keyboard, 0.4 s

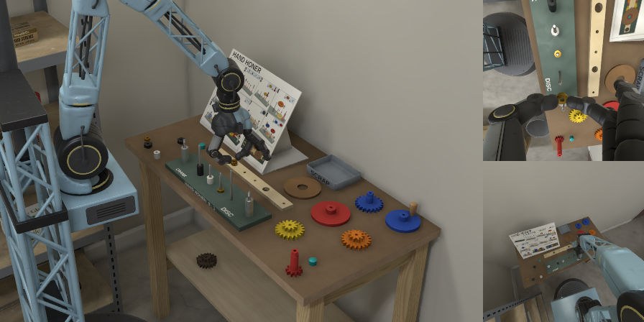R -27 1149 1853, 6 100 2, 89 -6 45, 12, tips 0 -21 158, 30 99 175, 0 15 161, -30 95 176. Base. Camera 1321, 0 53 85, 100 0 0

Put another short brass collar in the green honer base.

> a8 f14 w8 q4 x12
